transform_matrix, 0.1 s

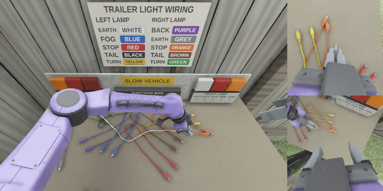R 374 -406 304, 32 20 -93, 54 -84 0, 80. L 416 -207 73, -9 -50 -86, -98 19 -1, 12. Base. Head 0 46. Camera 130 0 621, 69 1 -72, 1 -100 0
right matrix: 0.777 0.544 0.317 0.374 0.504 -0.839 0.204 -0.406 0.377 0.001 -0.926 0.304; gripper: 0.080
left matrix: -0.166 -0.982 -0.088 0.416 -0.848 0.188 -0.496 -0.207 0.504 -0.008 -0.864 0.073; gripper: 0.012
base: 0.000 0.000 0.000
head: 0.008 0.809

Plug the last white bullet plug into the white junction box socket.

right matrix: 0.777 0.543 0.317 0.374 0.504 -0.839 0.203 -0.405 0.376 0.002 -0.927 0.304
left matrix: 0.146 -0.985 0.089 0.448 -0.852 -0.171 -0.496 -0.150 0.504 -0.003 -0.864 0.111; gripper: 0.000
